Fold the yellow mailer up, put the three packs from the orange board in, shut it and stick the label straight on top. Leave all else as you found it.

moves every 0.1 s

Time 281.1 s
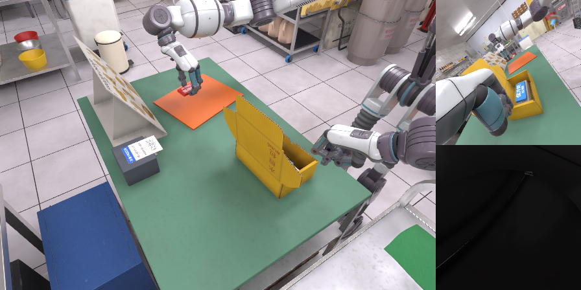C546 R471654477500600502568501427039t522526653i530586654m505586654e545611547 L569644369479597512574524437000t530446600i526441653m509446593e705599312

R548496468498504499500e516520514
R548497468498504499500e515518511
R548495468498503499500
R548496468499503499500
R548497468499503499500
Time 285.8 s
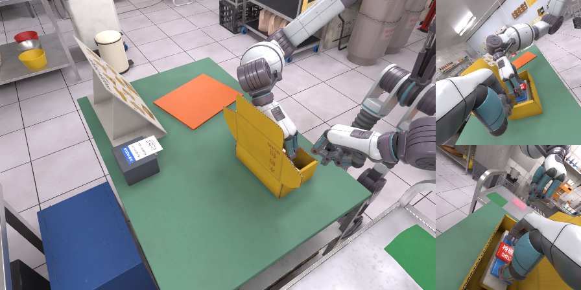C546 R544666403500600499556500417067t521513653i530603655m505598655e562640524 L569644369479597512574524437000t530446600i526441653m509446593e705599312

R499489501t500513500i500493500m500497499
R499475502t501521498i500488499m500494498
R498461504499499499500t501521497i500487498m500494498
R492458514498497498500t500493500i500502500m500503500
R484466530496494496500t499485502m500505502
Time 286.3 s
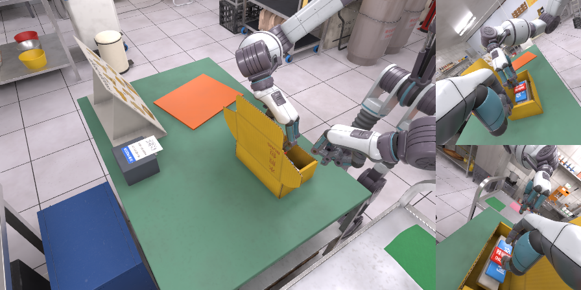C546 R543652406501600498558498418038t522533651i530591653m505593653e558636525 L569644369479597512574524437000t530446600i526441653m509446593e705599312

R480478538495493495500
R481486535495494496500
R487492523497496497500
hold
R499500501
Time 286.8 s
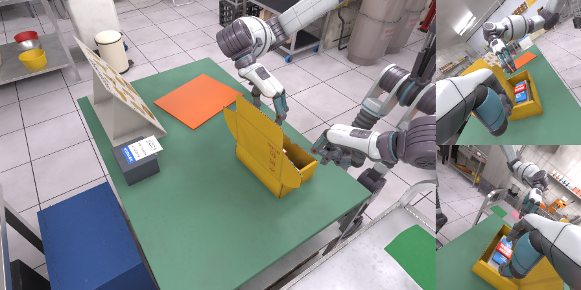C546 R536645420506599490564488424060t521518654i530598654m505598655e557633535 L569644370479597512574524437000t530446600i526441653m509446593e705599312

hold
hold
Rt500499500i499502501m500499499
Rt500493501i498510502m500487494
Rt500482501i495520501m501468476
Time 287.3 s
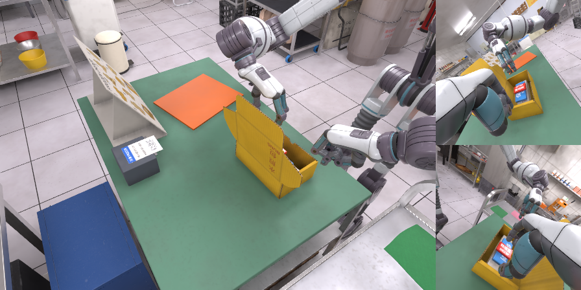C546 R536645419507599491564489424062t521516654i529602656m505594653e556633535 L569644369479597512574524437000t530446600i526441653m509446593e705599312

Rt500475500i493522499m502461454
Rt501478498i494520497m503473449
Rt500485497i496512497m502488465
Rt500493498m501497485
Ri500502499m500499495
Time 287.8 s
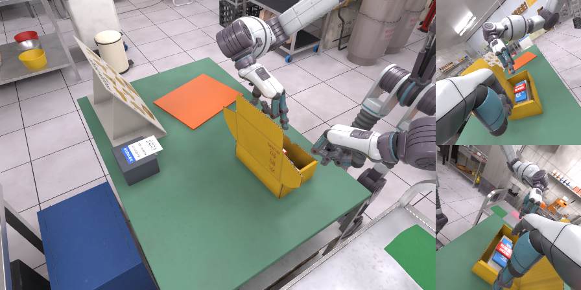C546 R536645419507599491564489424083t521488652i522628653m508555596e556633535 L569644369479597512574524437000t530446600i526441653m509446593e705599312

hold
Lt500499502i499495501
Rm500500499 Lt498501521i497480505
Lt495522546i495455505
Lt492550550i496443500
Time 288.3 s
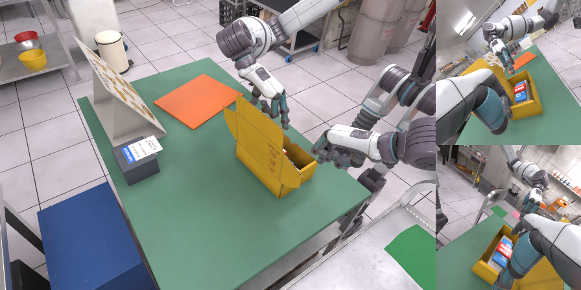C546 R536645419507599491564489424085t521486652i522630652m508554593e556633535 L569644369479597512574524437000t529446612i524431656m509446593e705599312

Lt494563530i498449495
Lt497548508
Lt499522499i500483496
Lt500507499
Lt500503499
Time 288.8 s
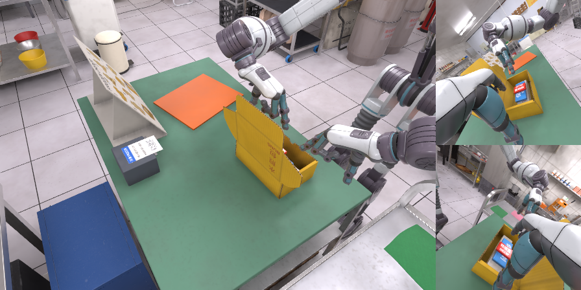C546 R536645419507599491564489424085t521486652i522630652m508554593e556633535 L569644369479597512574524437082t521512652i521372653m509446593e705599312

hold
Rt500506502i500495502 Lt500497501i500506502
R498500501500499499500t500509501i500489502 L500500498500501500500t500492501i500511502
R495499504t500512501i500486502 L501499496501502500500t500489501i500513501
R492497506499498499500t500511500i500487500 L501497492502504501500t500489500i500512500
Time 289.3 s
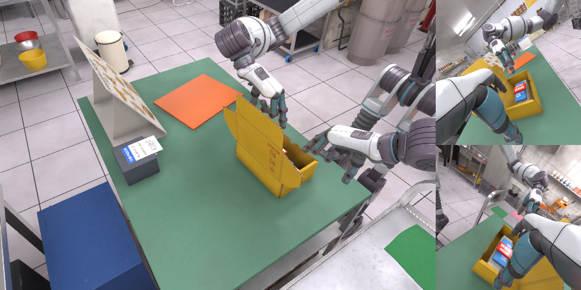C546 R536644420508599491565488425071t522495653i522618655m508554593e556632535 L569644369479597513573524436071t522506653i522382655m509446593e706599312

R489497509498497498500t500510500i500489500 L502496489502506501500t500489500i500510500
R486496512498496497500t500510500i500490500 L502496486503508501500t500489500i500510500
R483495514497496497500t500511500i500489500 L502495484504509501500t500489500i500510500
R481494515497495497500t500512500i500489500 L501495484504510501500t500489500i500511500
R481495516497495497500t500511500i500489500 L501494484504510501500t500489500i500511500
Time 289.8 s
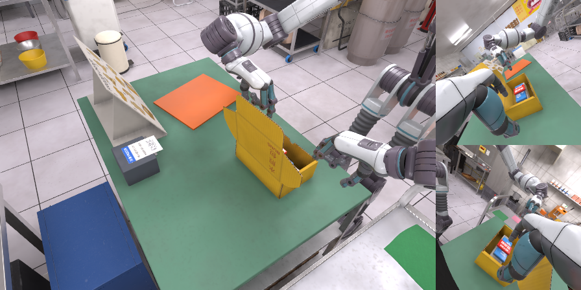C546 R528642426513598487569482430045t522512653i522601655m508554593e555630537 L570641362479595521563530428047t522489653i522398655m509446593e705599312

R480494515497495497500t500510500i500495500 L500494486503510501500t500490500i500505500
R480494514497494497500t500509500i500495500 L498495487503510502500t500491500i500505500
R480494512496494497500t500502500i500495500 L496496489502510503500t500501500
R480495509495495497500t500498500i499500500 L494497491502510503500t500493499i501512499m500500498
R482495506494495497500t499500500i500499500 L492496493502509503500t499500500i500501500m499500500
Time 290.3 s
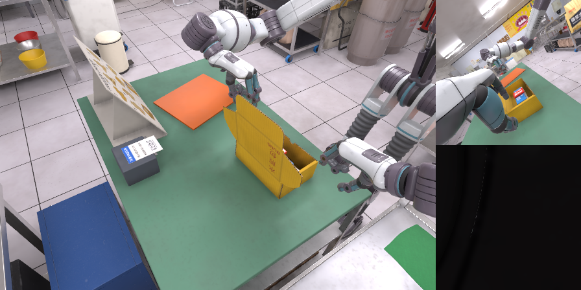C546 R518639433520596480574472439032t522521653i522593655m508554593e552627537 L569638356479593530547536419032t522480653i522408655m509446593e700603314

R484495502494495498500t500504499i500495499 L491497495501509504500i500501500m500500501
R485496499494495498500t501515498i502484498m500500497 L490498495501509505500t500499500i500496500m500500501
R487496497493496498500t500501500i499500500m500501500e494495492 L489497495501510505500e480503502
R488498497493496498500t500498501i499505501m500500501e493493495 L489497495501509504500t500498500
R487497497493496498500e492491495 L489497496500509504500i499500500
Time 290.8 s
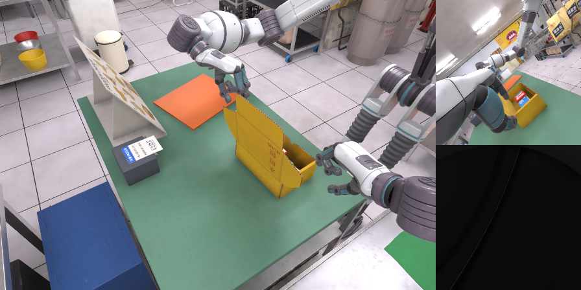C546 R512636433525592471577463448022t522527653i522586654m508554592e549624533 L564636354477591536531542414029t521476653i522408654m508446593e690606315

R486497496493496498500e493493492 L490498496500509505500
R486496495493496499500e495495488 L490497496501510505500
R488498491494497499500e494492487 L488498496501509504500
R488499486495498499500e490486488 L483497496501508504500
R489501484e490486487 L480499497500506503500
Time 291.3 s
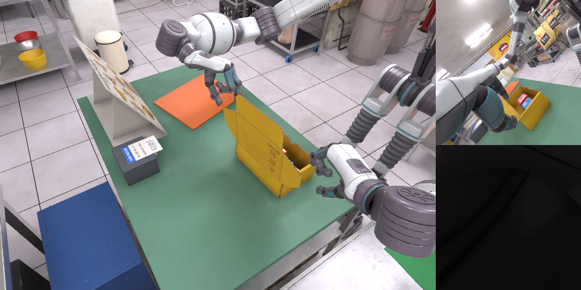C546 R504634429530587461579454459029t521524654i522592655m508554593e545620527 L557634352475587542511546412029t521476653i522408654m508446593e678607318

R492503485499499500500e493493486 L479503499
R495501487e496496487 L481501499
R497500490 L486502500
R499499494 L492499500
hold
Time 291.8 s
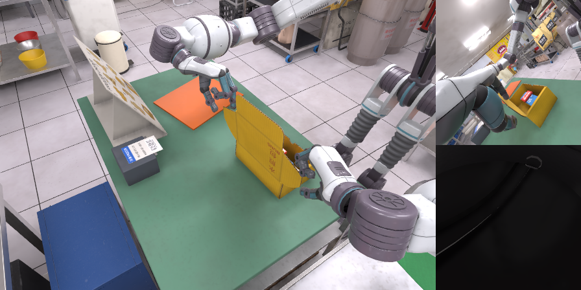C546 R501635423531587461579454461029t521524654i522592655m508554593e543617521 L549635351476587543508546411029t521476653i522408654m508446593e668608320

L500501500
hold
hold
L500500500
hold
L500499499
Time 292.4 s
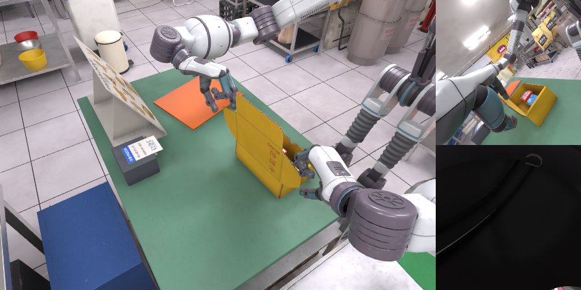C546 R501635423530587461579454460029t521524654i522592655m508554593e543617521 L549635351476587542508545411029t521476653i522408654m508446593e668608320

hold
hold
hold
R506500492500503500500 L495500508500498500500
R512500485500505501500 L490500516500496501500
R515500483500507501500 L488500520499494501500
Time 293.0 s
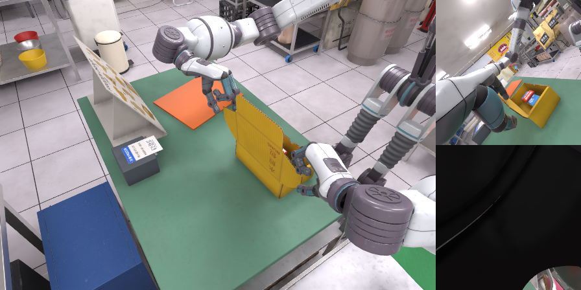C546 R504635419529587460578455458029t521524654i522592655m508554593e544619522 L546635354474587542511545412029t521476653i522408654m508446593e667609321

R514499486499509501500 L490499517499492501500
R511499491500513501500 L494498513499488500500
R508500497500516501500 L499499509498484500500
R506499501500518501500 L503499506498481500500e532497492
R507499502501519501500 L504499506499481500500e533495492
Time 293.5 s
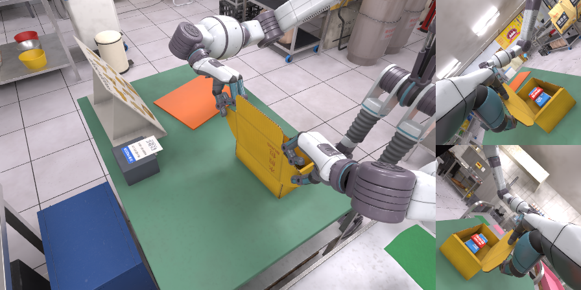C546 R508635415517588456567457440030t521523654i522592655m508554593e550625531 L544635360466589531531542415029t521476653i522408654m508446593e676610319

R507499502502519500500 L504499506499481499500
R507499502501519500500 L504499506499481499500t501500500
R507499501501519500500t500502499e512505531 L504499506500481499500
R508499501502519499500t501502499 L504499506501481498500
R509499501502519498500m500501500 L504499507501481498500t502499500
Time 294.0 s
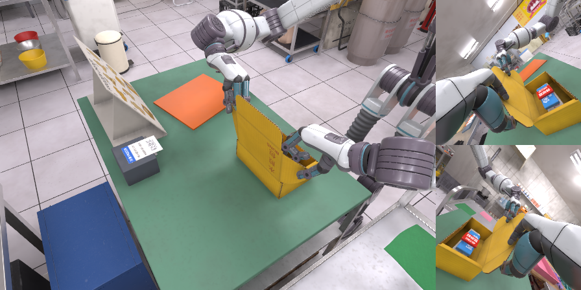C546 R511635415502590457543460419029t520523653i522592655m508554593e556628546 L545635363461591518560539430029t520477653i522408654m508446593e689605315

R509499500501519498500t502502500 L503499508501481499500
R509499499501519498500 L503499509501481499500i500499501
R510498498501520498500i500501499 L502499510502481499500t503499500
R512498497500519497500 L501498512503481499500
R514498495499518497500t503502500m500500501 L500498515503482499500i499499500e500513505
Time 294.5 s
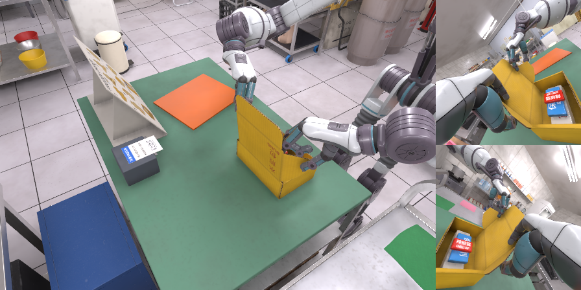C546 R515634415491591460511461409029t520523653i522592654m509555593e561630556 L546634367460591507581538455029t521477653i522408655m508446593e695604314

R515498493499516497500t503502500 L497498517503484499500e495518508
R515499490499512497500 L495499518502488500500
R515498487498506498500 L492498518502493501500
R514499487 L493499517502498501500t502497500
R512495496 L501495512
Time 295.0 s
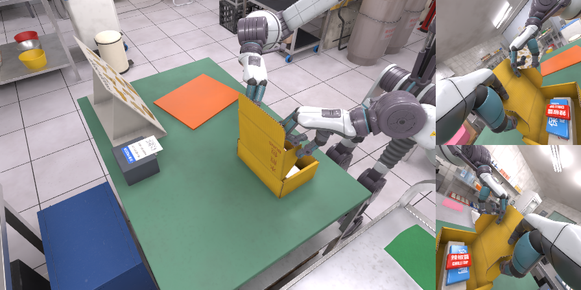C546 R523634409488591460494459409030t522523653i522593654m509555593e565635554 L544634376459591504587540472030t522478653i521407655m508446593e691612318

R511489508500501500500t502503500 L511490507500499500500
R514485518500502500500 L520485507499498500500
R517481521500502500500 L524481509t501498500
R515481518 L522481509499499499500
R512486513t499500500 L517485507t499500500
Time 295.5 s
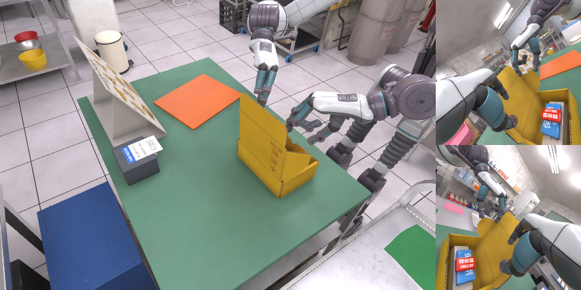C546 R530625417487591460492459409028t523525653i522593654m509555593e567632561 L553625380459591503587540473028t523475653i521407655m508446593e696610317

R506493507t499499500i500500501 L509493504
R501498502501500500500t498498500 L502498500t498501500
Lt499501500
Ri500499500
hold
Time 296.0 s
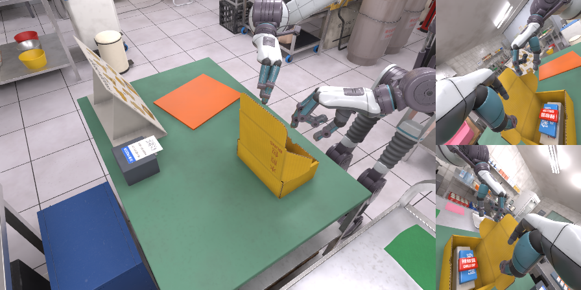C546 R531624418487591461492459409029t521524653i522593655m509555593e566631563 L556624381460592503588539473029t522476653i521407655m508446593e697609316

hold
R500499500
R500499500 L500500500
hold
hold
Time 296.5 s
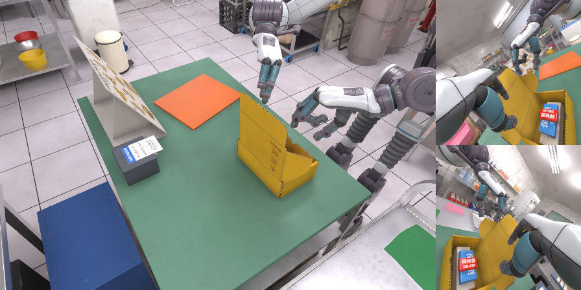C546 R532623418487591461492459409029t521524653i522593655m509555593e566631563 L556624381460592503588539473029t522476653i521407655m508446593e697609316

R499497498501503499500t500503500i500496500 L504505499501504501500
R498493495502508497500t500507500i501492500 L509511497503508502500
R497489492503512496500t500510500i501490500 L515518495504512503500
R497487490504515496500t500503500i500498500 L519522494505515504500
R496487490505515496500t501507498i501492498m500500498 L518522493505515504500
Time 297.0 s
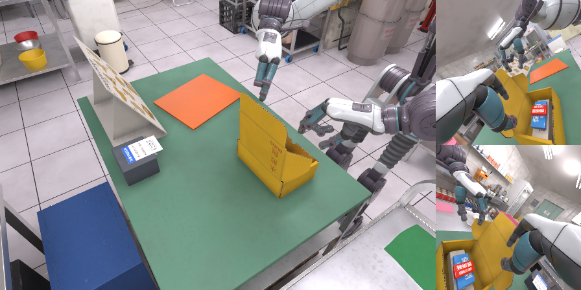C546 R530619415486593467473465411018t521531653i523585655m509555593e564633555 L562631380457589515580545459029t522476653i521407655m508446593e707603314

R496488492504514496500t500499500i500498500m500500499 L515520493505514503500
R495489493504513496500t500502500i500496500 L513519494505513502500e514495500
R496489492504514497500t499501501m500500501 L514520494505513502500e514515508
R496487491504514497500t500503500i500498500 L515521494505514503500e513525513
R497487490504515496500t500501500i500498500 L515526493505515503500e509532516
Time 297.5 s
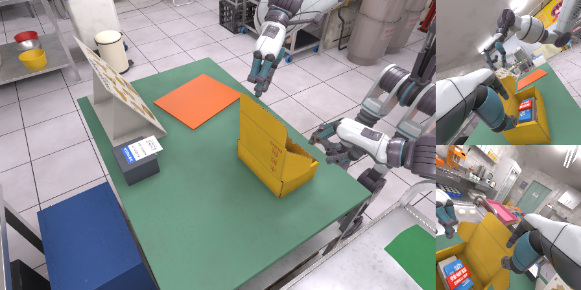C546 R528613412487596477449473418012t522535653i523580655m509554593e558633541 L570641377459585532565553445029t522476653i521407655m508446593e715603315

R495485489505516496500t501512497i502487497m500500498 L514530493505515504500e505537520
R494487489506517495500t500501500i500499500m499500500 L508539494504511502500e499536519
R494485489505517495500t500504499i500496499m500500499 L499542495502506501500e494529516
R494485490505517495500t499496502i499507502m500500501 L496538497501502500500e493520512
R494486490506517495500 L498529500
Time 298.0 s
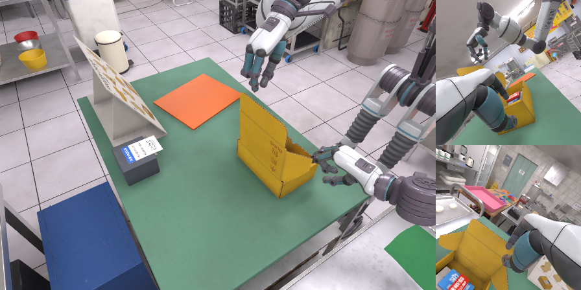C546 R524605407491599489424486436007t521538653i524577654m508555592e552629521 L572660375461582542556558440029t522476653i521407655m508446593e715619324

R492487488506517496500 L500520500
R489490485505516496500 L501516500
R485496484503511497500 L500509499
R482502485502505499500 L500505500i500502499
R486505491
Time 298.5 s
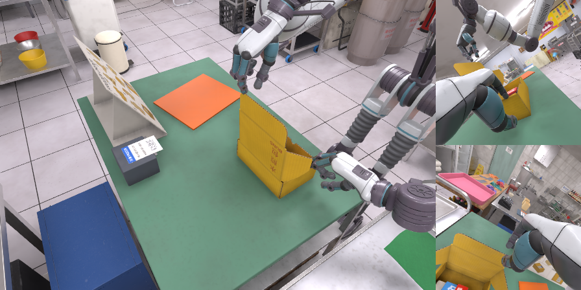C546 R518603400495600496413494452009t521537654i523579655m508555593e548623504 L572665375460581543555558440030t522476653i521404655m508446593e715623326

Li501505499
R499501500 Li501506500
hold
Li501506500
L500503500i501507500
R499500499
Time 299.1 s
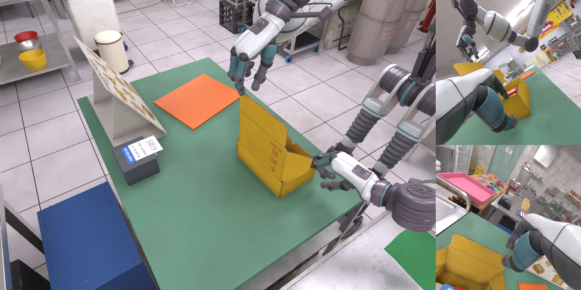C546 R517603400494600496413493452009t521537654i523579655m508555593e547623504 L572665375460581543555558441030t521476653i522405655m508446593e715623326

R499500499 Li501508500
R499500499
Li501508499
Li501508499
Li501509499
R500502500 L500505500
R500508500 L500507500
R500514500 L500508500
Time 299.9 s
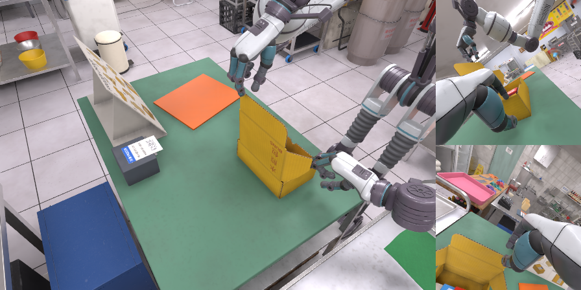C546 R517605400494600496413493452009t521537654i523579655m508555593e548624504 L572664375460581543555559441029t521476653i522406655m508446593e715623326

R499517500499500501500 L500508500i501509499
R499517500 Li501510499
R499517500 Li501511499
R500513499500500501500
Li501512499
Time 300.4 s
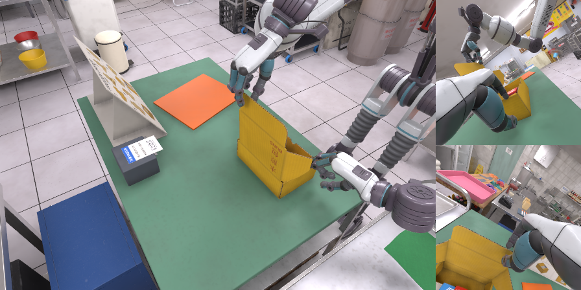C546 R517613400493600495413492452009t521537654i523579655m508555593e551628508 L572665375460581543555559441030t521476653i521406655m508446593e715623327

R499502499
hold
Li501513499
Rt500505500i500496500
Rt500507500i500494500
Ri501494500
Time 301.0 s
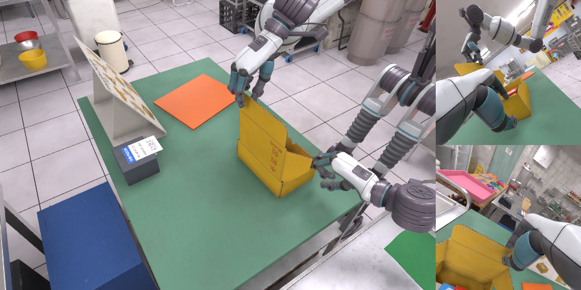C546 R517614400493600495413491452004t521540654i524576655m508555593e551628508 L572665375460581543555559441029t521476653i521406655m508446593e715623327

Rt500506500i501494500 L500508500i502513499
Rt500505500i501494500 Li502514499
Rt500506500i501494500
Rt500506500i501494500 Li502514498
Rt500505498i500495498
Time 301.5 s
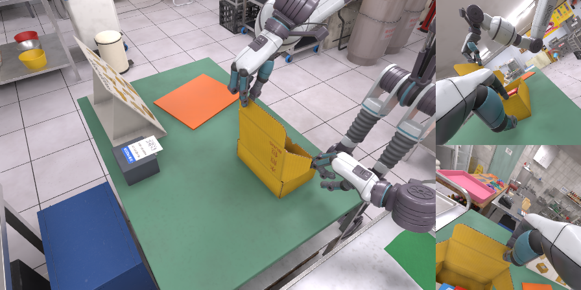C546 R517613400493600495413491452000t521547654i525569656m508555593e551628508 L572665375460581543555559441029t521476653i521407655m508446593e715623327

Rt502515494i503484493m500500497 Li502514498
Rt503526488i505473487m500499496
Rt504530486i506470485 Li502514498
Ri505471486m500500496
Rm500500496
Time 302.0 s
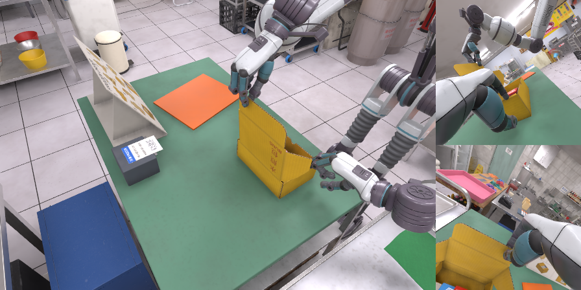C546 R517614400493600495413491452000t521550653i525566654m508554588e551629508 L572664375459581543555559441029t521476653i522407655m508446593e715623327

Rm500500496
R500499500499500501500m500500496
R502500501497500504500
R503500502495500508500m500500496
R505501504493500512500e505509523
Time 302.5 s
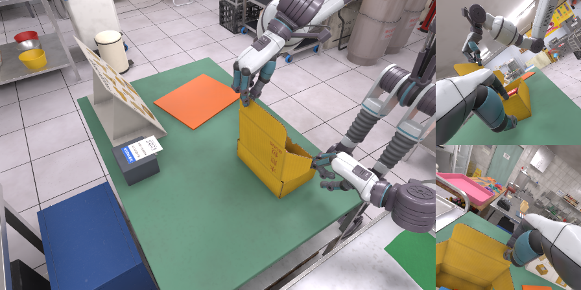C546 R518614400487599492413485452000t521550652i525566655m508554582e552630511 L572664375460581543555559441029t521476653i522408655m508446593e715623327

R506502505491500515500m500501497
R506503505490500517500
R506504505490500517500
R506505504490500516500 Li502514498
R506507504490500516500e517514529
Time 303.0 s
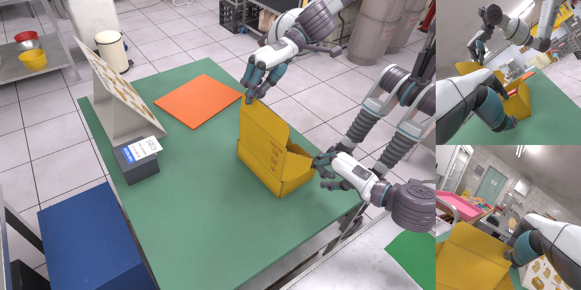C546 R520614402460588477422453458000t521551652i525567655m508555580e559637526 L572664375459581543555559441029t521476653i522407655m508446593e715623327

R505508504490501517500e518514529
R504510504490501517500
R503511503491500517500 Li502515498
R502513503491500517500
R502514502490500517500t504527488m500501499
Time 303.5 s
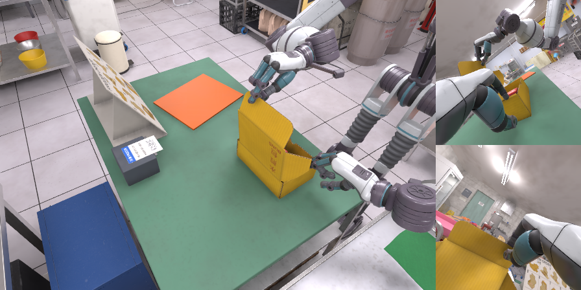C546 R523616403438570465438429467000t522551652i525567655m508555580e570645538 L572664375459581543555559441029t521476653i522407655m508446593e715623327

R501515502490500517500e525514521
R501516501491501517500e524512518
R500516501491501517500e523512514
R499517501491500517500e522512511
R499517500491500516500e518511507
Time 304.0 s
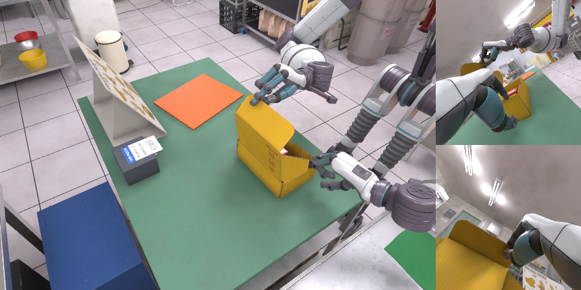C546 R524621404420539455465408482000t522551652i525567655m508556579e582651546 L572665375459581543555559441029t521476653i522407655m508446593e715623327

R498514499493501513500
R498510499495501509500
hold
R497505499500500501500
Ri506469485
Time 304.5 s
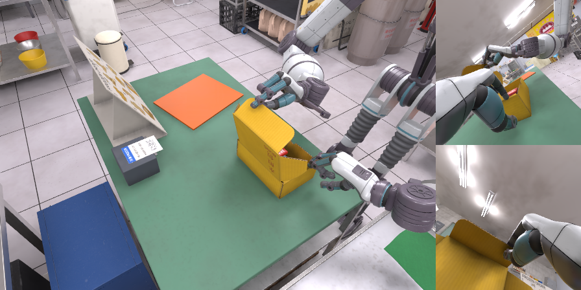C546 R524623404415524453479403489000t522551652i525567655m508556579e585653547 L572664375459581543555559441029t521476653i522407655m508446593e715623326

hold
hold
R499508500t502516494i504481492
R501512501t500503499i500497499
R501514501t500499500i499500500
R501513500i499500500 Li502515498
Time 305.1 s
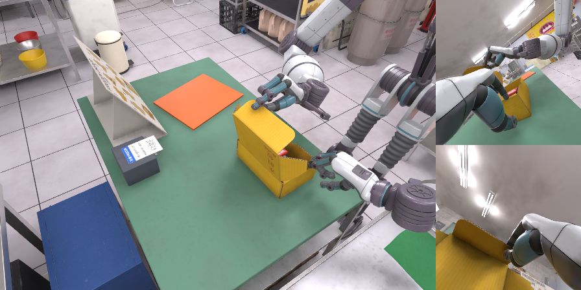C546 R526626405415524452479403489000t522551652i525570656m508556579e587654548 L572664375459581543555559441029t521476653i522408655m508446593e715623326

R500513500t500498500i500499499
R500515501t500498500i500499499
R500519501t500495500i500500498 Li502516498
R500521500t500491500i499504498m500501504
R499522499t500488501i499508498m500498508
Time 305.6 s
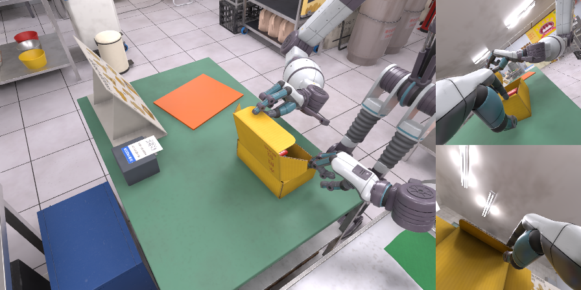C546 R527632406415524453479403489000t522545652i524576655m509556579e589655549 L572664375459581543555559441029t521476653i522408655m508446593e715623326

R498521499t500487501i499511498m500496508e501500500
R497517498501500498500t500489501i499511498m500499507
R496511498m500502505
R499502500502501497500t500496500m500501505
R502493503502501497500i500497500
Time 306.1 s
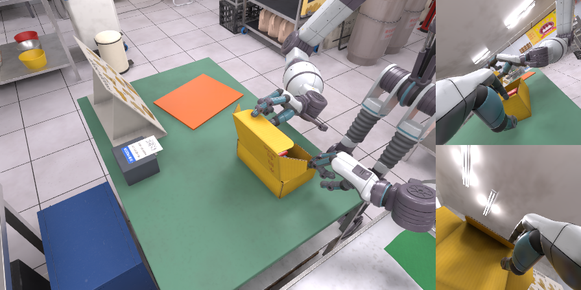C546 R527638406416526453477403488023t521531653i522593653m509555591e590655549 L572664375459581543555559441029t521476653i522408655m508446593e715623327

R504484504502500496500i500495501m500499502
R505480505502500496500i500494501
R504479504502500496500i500494501
R504480503502500496500i500495501
R504480503503500496500i500496500e493496501 Li502515497
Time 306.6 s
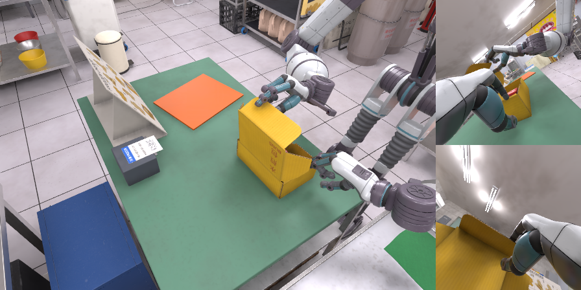C546 R530628408418533454471406485020t521530653i522587655m509554592e590654551 L572664375459581543555559441029t521476653i522408655m508446593e715623327

R505479503503500496500i500498500e492495500
R505478503503500496500e492496499
R505479503502500496500i500501500e493497497
R503488502501500497500
hold
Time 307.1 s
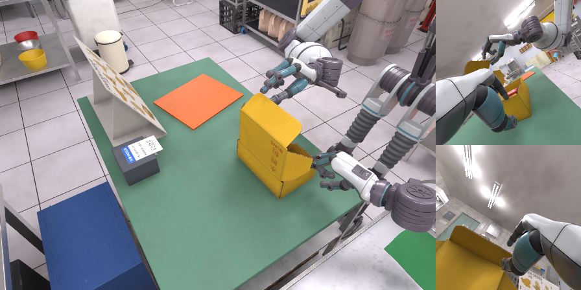C546 R533618410420540455465408481020t521530653i522586655m509554592e586652551 L572664375460581543555559441028t521476653i522408654m508446593e715624326

R499500499 Li502515498
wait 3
R499501499
hold
hold
R499503506503499497500t500495500i499504500 L501499499i502515499
R499505514506497493500t500494500i499506500 L502490499
R500506523508494489500 L505479498498497497500
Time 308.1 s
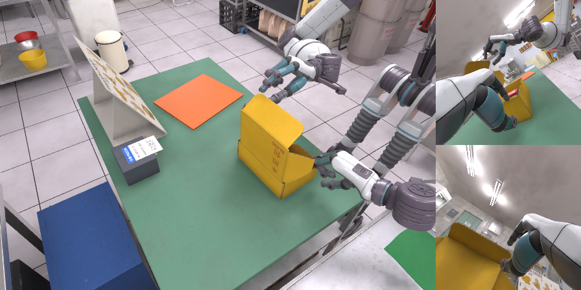C546 R533619412423546456461411477025t521526653i522590655m509554593e585650554 L572663375460581543555558441025t521476653i523416654m508446593e715622325

R502507529510492486500t500497500e480465542 L508474497497493496500i500505499e513469484
R502507532511492485500e476456546 L512475495497490495500i499491501
R502509531511491485500e477452545 L515482494497487493500i498487501
R500511530512490486500e479448545 L516486493496485493500i499488501
R499511529512489487500e480442544 L516486493496485493500i499494500
